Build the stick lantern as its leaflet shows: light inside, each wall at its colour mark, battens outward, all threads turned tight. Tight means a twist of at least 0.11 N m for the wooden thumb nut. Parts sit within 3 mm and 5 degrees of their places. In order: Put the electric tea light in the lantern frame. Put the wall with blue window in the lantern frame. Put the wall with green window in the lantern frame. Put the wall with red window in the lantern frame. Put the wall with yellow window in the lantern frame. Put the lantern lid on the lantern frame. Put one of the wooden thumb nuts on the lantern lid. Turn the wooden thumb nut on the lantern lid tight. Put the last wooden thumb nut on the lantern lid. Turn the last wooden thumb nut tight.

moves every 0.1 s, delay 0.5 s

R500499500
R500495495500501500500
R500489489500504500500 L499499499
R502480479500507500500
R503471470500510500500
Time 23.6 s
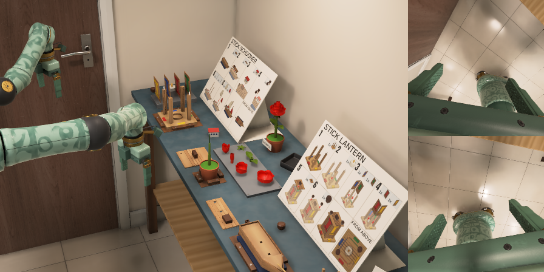C531 R448763626500600500569500428110e432683560 L361735721500600500569500428110e342701655

R504465464500512500500
R504464462500513500500
R504463461500513501500
R504463461499513501500
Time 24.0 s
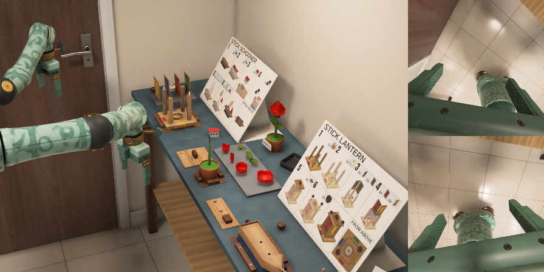C531 R448758622500600500565500424110e436679554 L361735721500600500569500428110e342701655

R504463461499513501500
R504463461499513501500
R504463461499513501500
R504463462499513501500
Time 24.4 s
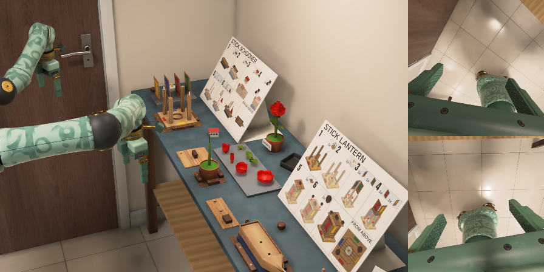C531 R450743607501600501551501414110e443668536 L361735721500600500569500428110e342701655

R504463462499513500500
R504464462499513500500
R503470467499511501500
R502477476500508501500
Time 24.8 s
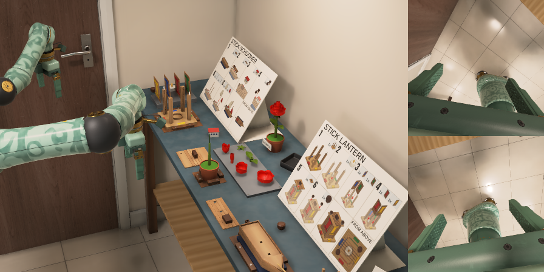C531 R453728590500600501533500406110e445659519 L361735721500600500569500428110e342701655

R501486486500505500500
R500494495499502500500
R500499499
hold
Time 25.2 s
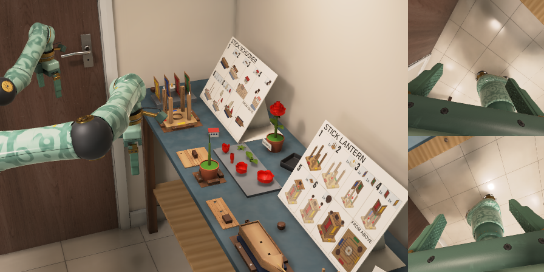C531 R455714575500600500516500401110e443653503 L361735721500600500569500428110e342701655

hold
L499499500
L495500503502502503500
L487501506504505507500
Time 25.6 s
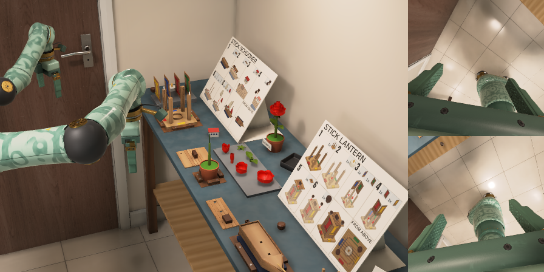C531 R455710572500600500512500401110e442652500 L361735721500600500569500428110e342701655

L479501510505507512500
L471499514507510517500
L463496517509514522500
L456491520509517528500
L451483523509520534500
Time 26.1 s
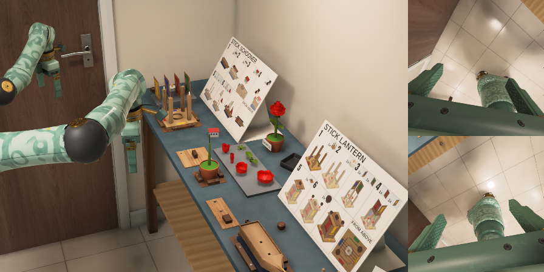C531 R455710572500600500512500401110e442652500 L359735722497600502567503426110e341702655

L450473524507522541500
L452461523505524548500
L459447521503524555500
L471434517500522562500
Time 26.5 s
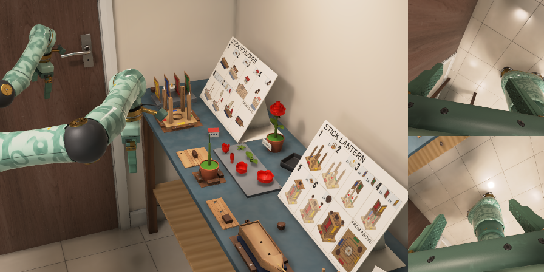C531 R455710572500600500512500401110e442652500 L343734729466593517545532416110e339705655

L490424510497519570500e480522499
L513419500494514577500e477524498
L541421488494507583500e476524496
L570432474496499588500e475524494
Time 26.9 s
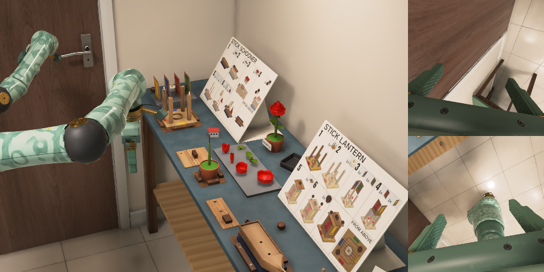C531 R455710572500600500512500401110e442652500 L326721738430561538494549413110e334712655

L597451457501490593500e472525494
L611479443510483592500e466525495
L606509437521482587500e455522501
L578529447528488575500e442514512
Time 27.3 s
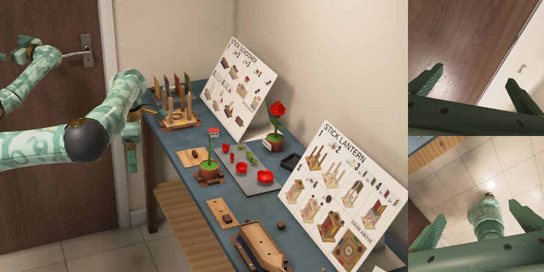C531 R455710572500600500512500401110e442652500 L325690741421481558441502419110e326721653

L543537466527497561500e433503521
L518540481522502551500e431493525
L506546487519503547500e431484525
L499554490517501547500e433476523
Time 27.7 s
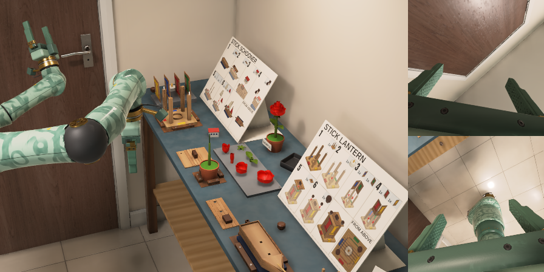C531 R455710572500600500512500401110e442652500 L366674722491413548494453412110e313731651

L497556485521500546500e440467523
L511536465534504536500
L529505444544512517500
L537484435547518502500e525472526
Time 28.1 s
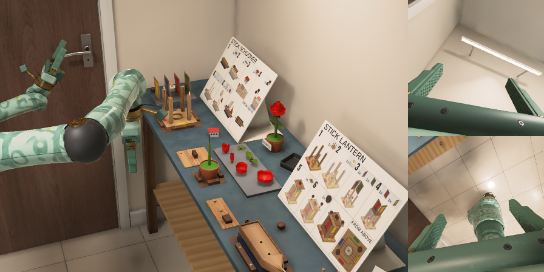C531 R455710572500600500512500401110e442652500 L383692708570430516523501403110e285730659

L533480433545521496500e532471525
L523483436544522494500e531469522
L515489441544522493500e530467519
L509496449544522493500e529464517
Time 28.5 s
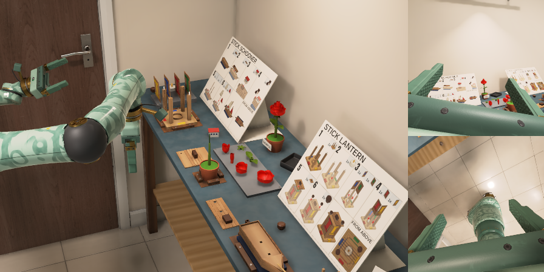C531 R455710572500600500512500401110e442652500 L386707698595468495510545411110e272718668

L503503458543522494500e526462515
L497507467541522495500e523460513
L492510478540522496500e520458510
L488512489539521497500e517457508
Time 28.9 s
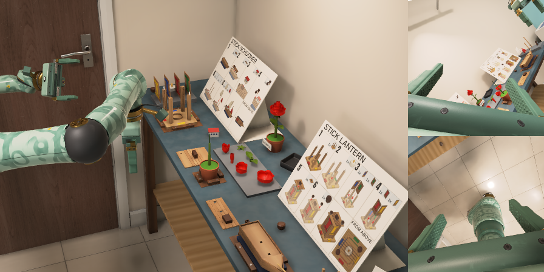C531 R455710572500600500512500401110e442652500 L400700668583485446494593464110e285706678

L485512499537520498500e514456506
L483511509534519499500e511458503
L481509517533518501500e509459501
L478508523532518502500e505460499
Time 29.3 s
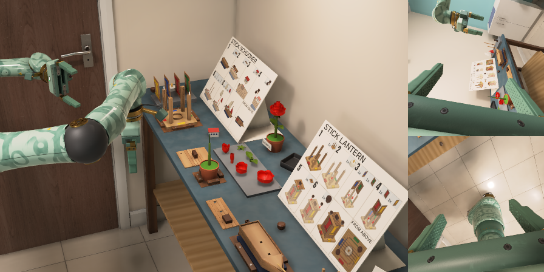C531 R455710572500600500512500401110e442652500 L400703655565514425499598518110e294690683

L476508528532519502500e504464498
L474510533534522500500e501466497
L471514533534526499500e497471497
L471514532531528499500e495474496
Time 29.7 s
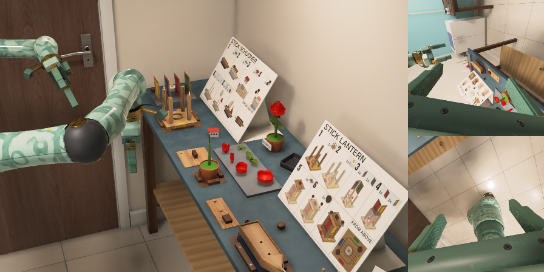C531 R455710572500600500512500401110e442652500 L394708656544553427514576563110e298672685

L473514529527528500500e495478496
L476512526523526501500
L479509523520524503500
L481506521517522503500
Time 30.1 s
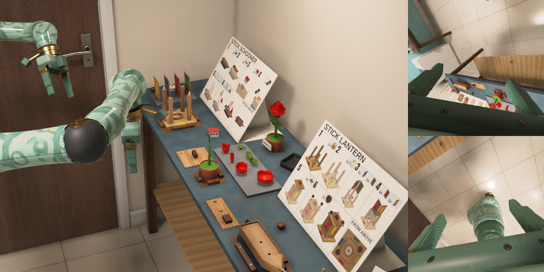C531 R455710572500600500512500401110e442652500 L382713670523586454541534585110e298659684

L483504518514520503500
L485502515511516503500e497491498
L488501513509513503500e499489497
L491501510507510503500e499493498
